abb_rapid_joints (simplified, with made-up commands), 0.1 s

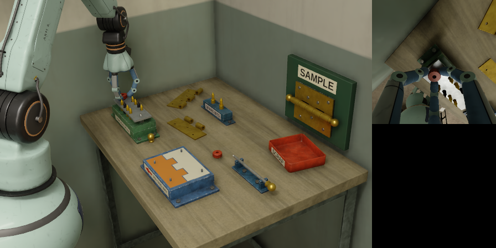R joints -41 24 108 -8 43 119, 339 308 86, -1 0 -100, 29 -96 0, 26, tips 0 -21 146, 19 11 146, -17 11 146. Torso joints 269. Base. Camera -117 -1009 728, 40 78 -49, 87 -49 -6
MoveAbsJ [-41.1,23.8,107.8,-7.8,42.6,119.5], v10, fine, tool0;
g_MoveTo 26.0;
Set_thumb [0.0,-21.1,146.4];
Set_index [18.7,10.8,146.3];
Set_middle [-17.1,10.8,146.3];
Set_torso [268.8];
Set_base [0.0,0.0,0.0];

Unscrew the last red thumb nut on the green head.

MoveAbsJ [-41.2,23.5,107.8,-7.6,42.9,144.8], v20, fine, tool0;
g_MoveTo 38.7;
Set_thumb [0.0,-27.3,146.5];
Set_index [24.2,13.9,146.3];
Set_middle [-23.6,14.3,146.3];
Set_base [0.0,0.1,0.0];
